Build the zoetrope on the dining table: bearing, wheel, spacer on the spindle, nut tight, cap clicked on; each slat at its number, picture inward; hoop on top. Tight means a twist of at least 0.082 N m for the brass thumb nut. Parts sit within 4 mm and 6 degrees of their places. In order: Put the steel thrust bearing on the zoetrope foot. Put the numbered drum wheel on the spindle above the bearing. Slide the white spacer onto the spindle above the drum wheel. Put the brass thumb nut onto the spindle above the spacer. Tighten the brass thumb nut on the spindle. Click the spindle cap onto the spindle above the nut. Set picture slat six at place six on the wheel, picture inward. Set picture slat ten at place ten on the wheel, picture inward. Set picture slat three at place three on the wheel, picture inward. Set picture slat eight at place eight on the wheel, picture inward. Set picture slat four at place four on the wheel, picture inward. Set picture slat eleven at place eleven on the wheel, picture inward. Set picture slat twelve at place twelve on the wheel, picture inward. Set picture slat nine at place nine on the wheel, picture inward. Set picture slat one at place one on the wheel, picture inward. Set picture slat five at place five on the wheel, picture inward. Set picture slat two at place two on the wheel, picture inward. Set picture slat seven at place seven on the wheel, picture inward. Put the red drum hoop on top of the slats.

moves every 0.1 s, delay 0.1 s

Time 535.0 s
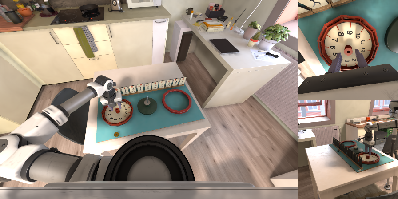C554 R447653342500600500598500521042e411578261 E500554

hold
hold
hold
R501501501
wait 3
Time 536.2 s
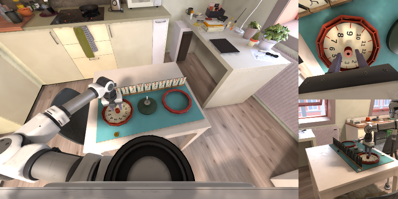C554 R447656342500600500598500521042e411579262 E500554

R501512500500500500460
R501507500500500500460
R500502500500500500460
hold
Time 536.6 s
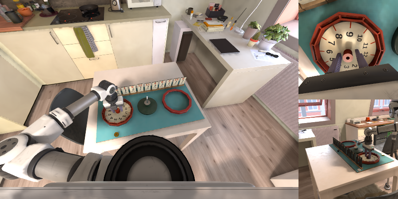C554 R448661342500600500598500521042e412582263 E500554

R500499500500500500465
R500500500
R500499500
R500492500
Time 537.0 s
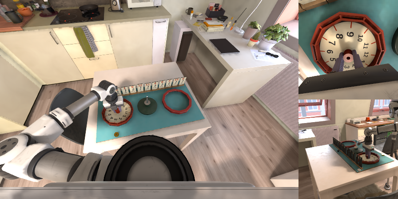C554 R447661342500600500598500521026e412582263 E500554

R501483500
R503467501e499485499
R508453502e499479500
R516445504
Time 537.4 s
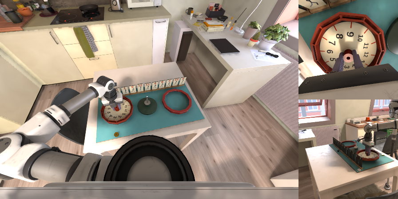C554 R449652342500600500598500521026e411579262 E500554

R527446507
R540455510
R550465512
R557478514
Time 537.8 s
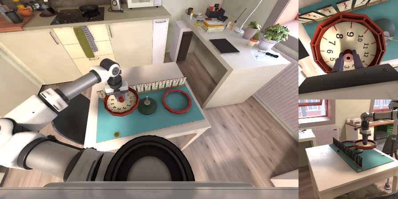C554 R462631346500600500598500521026e413568268 E500554

R560488514
R560497514e520501549
R555501513e522504546
R542503510e519503535
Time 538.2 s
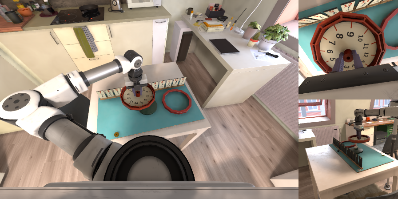C554 R487628351500600500598500521026e420565288 E500554

R528503507e514501523
R514505503
R504507501
R500505500
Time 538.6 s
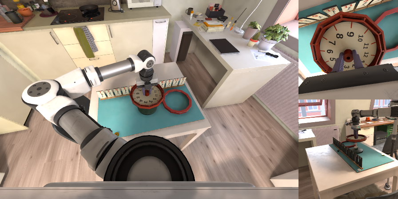C554 R497630354500600500598500521026e426566299 E500554

hold
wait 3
R500504500
R500510500
R500515500
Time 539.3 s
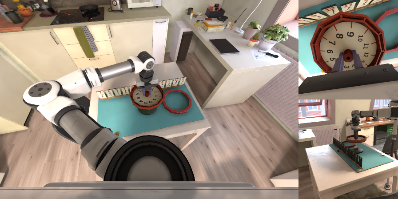C554 R497631354500600500598500521026e426567299 E500554

R500516500
R500513500
R500509500
R500506500
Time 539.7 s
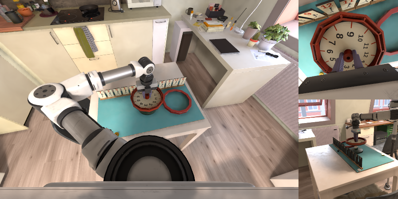C554 R497638354500600500598500521026e426570300 E500554

R500505500
hold
hold
hold
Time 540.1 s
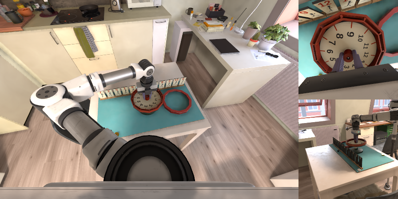C554 R497640354500600500598500521026e426571300 E500554

R500506500
R500513500
R500518500
R500519499
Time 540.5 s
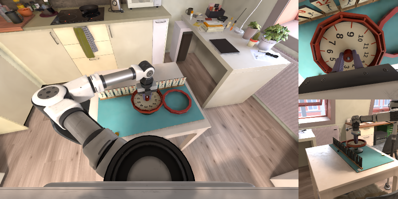C554 R497643354500600500598500521026e426573300 E500554

R500516500
R500510500
R500504500
hold
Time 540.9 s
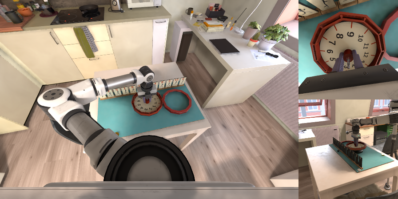C554 R497650354500600500598500521026e427576300 E500554

hold
R500501500500500500511
hold
hold
R500501500
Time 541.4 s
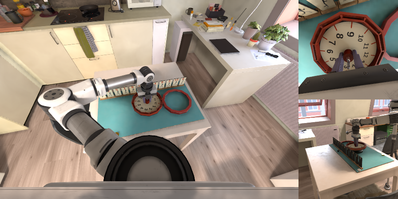C554 R497650354500600500598500521034e427576301 E500554

R500496500
R500488500
R497475500
R492460502
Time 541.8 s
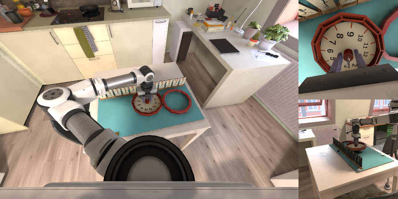C554 R497648354500600500598500521037e427575300 E500554

R482453505499500499500
R469455508497500499500
R456464511496500499500e490488481
R445475513496500499500
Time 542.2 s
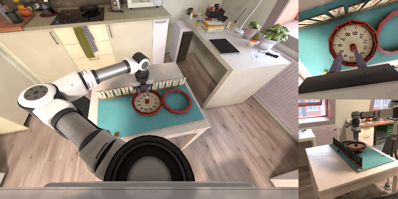C554 R490631356501600499598499521037e424566295 E500554

R439486515496500499500
R436494515496500500500
R435501515496500500500
R435506516496500500500
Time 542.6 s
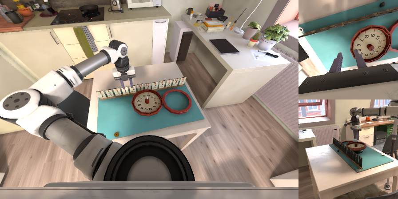C554 R465623362503600493598499521037e420564288 E500554

R436510516496500500500
R437513515496500500500
R438516515496500500500
R439521515496500500500
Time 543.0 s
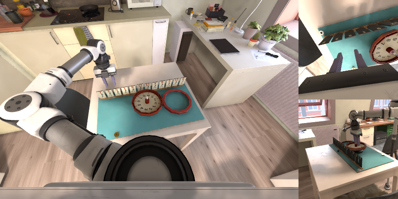C554 R438626369504599487598499521037e420566288 E500554

R445531514497500500500
R452543512497500500500
R465551509498500501500
R478555506
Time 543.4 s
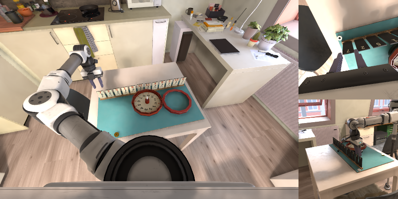C554 R414639374506598481598498521037e424574297 E500554

R489548504499500501500
R496534502
R500519502
R500508500
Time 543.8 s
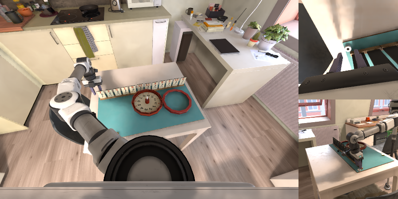C554 R408658376506598479598499522037e429584303 E500554

hold
hold
hold
hold
R500504500
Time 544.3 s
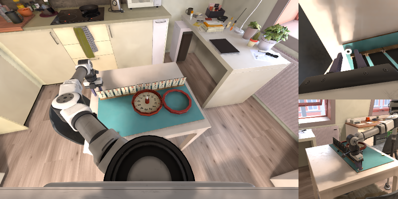C554 R408660376505598480598500522037e429585303 E500554

R501508500
R501510499
R500509499500500501463
hold
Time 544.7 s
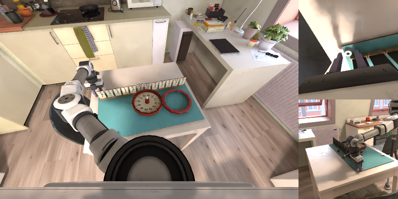C554 R408663376505598480598500522037e430586303 E500554

R500502500
hold
hold
hold
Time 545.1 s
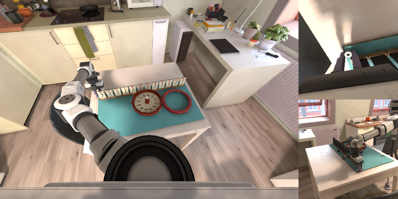C554 R408664376504598480598500522021e430587303 E500554

R500499501
R500492501
R500482500
R500467500
R501455499500500499500
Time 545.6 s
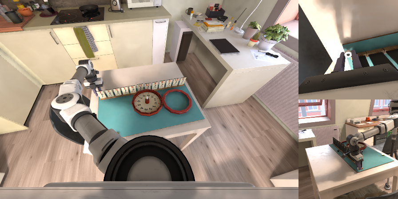C554 R408659376504598480598500521021e429585303 E500554

R505453499
R513458497
R529464493e490482485
R545467489e489485482
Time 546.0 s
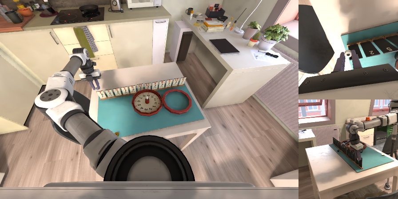C554 R412640375504598480598500521021e426575299 E500554

R556473487
R562479485
R564482485
R564485484500500499500
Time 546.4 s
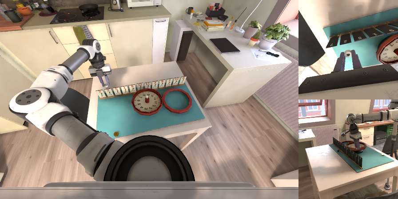C554 R436627369504598480598500521021e422567292 E500554

R565486485
R566488485
R566490485e506497512
R566493485
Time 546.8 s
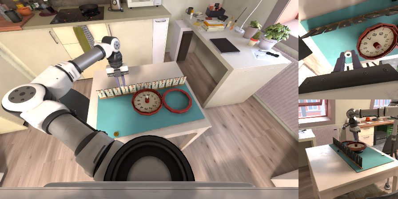C554 R463621362504598480598500521021e422563292 E500554

R566499485
R563506485
R552514488
R538521491
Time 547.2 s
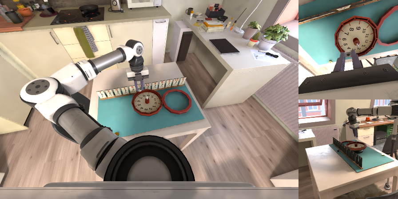C554 R489624356504598480598500521021e427564299 E500554

R521523495
R508519498
R502511499
hold
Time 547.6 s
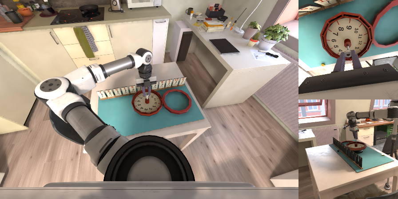C554 R497632354504598480598500521021e430568304 E500554

hold
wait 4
R500506500
R500512500
R500517500
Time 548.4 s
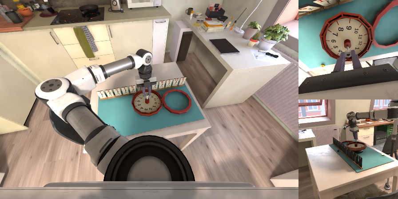C554 R497633354505598480598500521021e430569304 E500554

R500518500
R500514500
R500509500
R500507500
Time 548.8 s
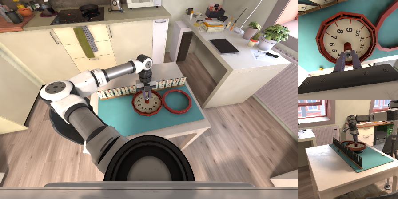C554 R497640354505598480598500521021e430572304 E500554

R500507500
R500509500
R500511500
hold
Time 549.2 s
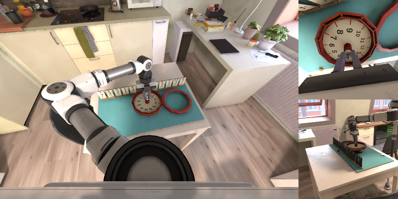C554 R497641354505598480598500521021e430573305 E500554

hold
R500509500
R500507500
R500504500e498506498
R500501500
R500498500
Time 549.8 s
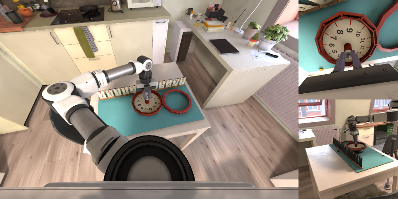C554 R497641354504598480598500521021e430573305 E500554

R500496500
hold
hold
hold
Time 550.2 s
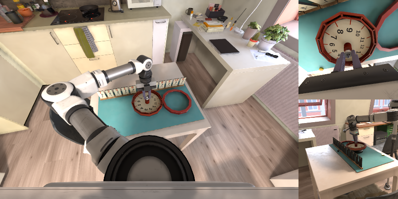C554 R497640354505598480598500521021e430573304 E500554

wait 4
R500502500
R500505499
R500507499
R500507500
R500506500
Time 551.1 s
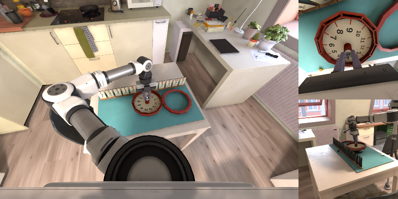C554 R497642353505598480598500521021e430574304 E500554

R500506500
hold
hold
R500501500500500500511
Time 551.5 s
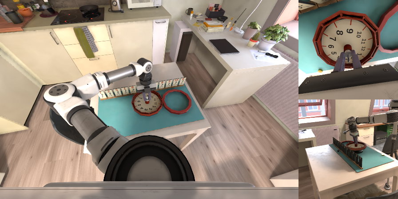C554 R497644354504598480598500521021e430575305 E500554

hold
hold
hold
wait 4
R500499500500500500511
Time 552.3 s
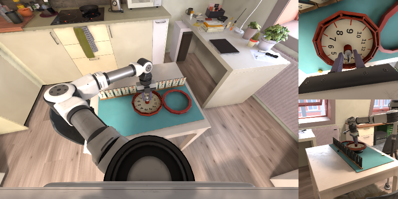C554 R497644354504598480598500521032e430575305 E500554

R500492500
R499483499
R495474495501498500500
R490471488502494500500
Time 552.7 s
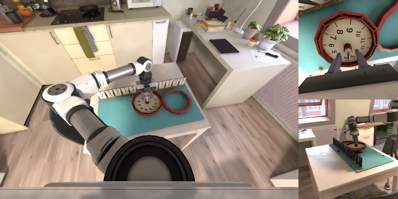C554 R497641353504598480598500521043e430573304 E500554

R480479477503489501500
R470492467503484501500
R462507459504480502500
R458518454504478502500
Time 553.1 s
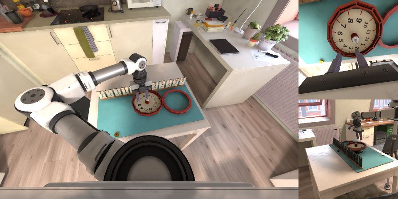C554 R489633344506599485593500536043e421568291 E500554

R458526453504478503500e477508427
R459529454504478503500e484510426
R459531455504478504500e491508427
R459531455503479504500e498507429
